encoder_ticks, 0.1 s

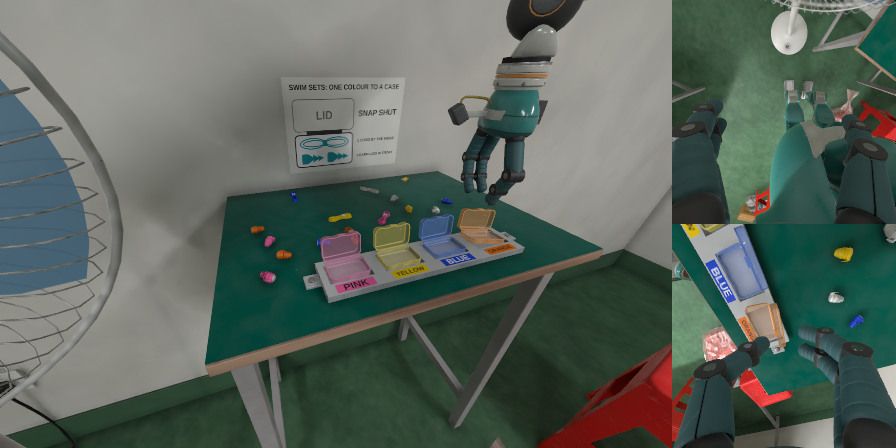R joints 100 121 -117 122 92 -61 60, 262 -506 89, -1 -1 -100, 72 -69 0, 31, tips 0 -25 145, 12 24 147, -12 23 147. L joints 152 79 -109 138 -49 76 -15, 259 170 317, 0 0 -100, 0 -100 0, 126, tips 0 75 145, 12 -74 147, -12 -74 147. Torso joints 472. Base. Head -45 31. Camera 171 -64 246, 61 -61 -51, -71 -71 0
3183,3423,718,3431,3094,1349,2736,31,0,-25,145,12,24,147,-12,23,147,3782,2952,813,3615,1486,2913,1880,126,0,75,145,12,-74,147,-12,-74,147,472,0,0,2048,1536,2400

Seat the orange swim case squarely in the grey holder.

3180,3440,711,3431,3118,1386,2641,32,0,-25,145,12,24,147,-12,23,147,3783,2952,813,3616,1486,2913,1881,126,0,75,145,12,-74,147,-12,-74,147,472,0,0,2048,1536,2400
